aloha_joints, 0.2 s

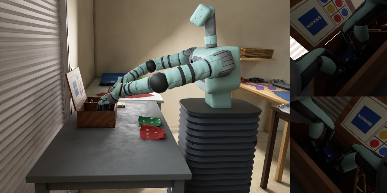R joints 74 43 -78 77 56 -40 75, 649 -96 60, 8 23 -97, 97 19 13, 0, tips 13 30 104, 19 41 105, 3 44 103. L joints 80 25 -80 65 53 -47 85, 648 -26 60, 8 -23 -97, -98 18 -13, 0, tips 14 -30 105, 19 -42 106, 3 -43 105. Torso joints 216. Base. Camera 516 1252 478, -8 -97 -24, -100 8 3
[1.397, 0.429, -1.399, 1.138, 0.928, -0.822, 1.488, 0.00, 0.014, -0.030, 0.105, 0.019, -0.042, 0.106, 0.003, -0.043, 0.105, 1.299, 0.748, -1.365, 1.343, 0.975, -0.697, 1.302, 0.00, 0.013, 0.030, 0.104, 0.019, 0.041, 0.105, 0.003, 0.044, 0.103, 0.216, 0.000, 0.000, 0.000]

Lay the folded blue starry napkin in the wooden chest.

[1.386, 0.428, -1.403, 1.138, 0.954, -0.825, 1.474, 0.00, 0.015, -0.049, 0.097, 0.016, -0.029, 0.099, 0.003, -0.037, 0.102, 1.290, 0.747, -1.373, 1.346, 0.995, -0.703, 1.297, 0.00, 0.015, 0.049, 0.097, 0.015, 0.026, 0.098, 0.003, 0.041, 0.102, 0.216, 0.000, 0.000, 0.000]
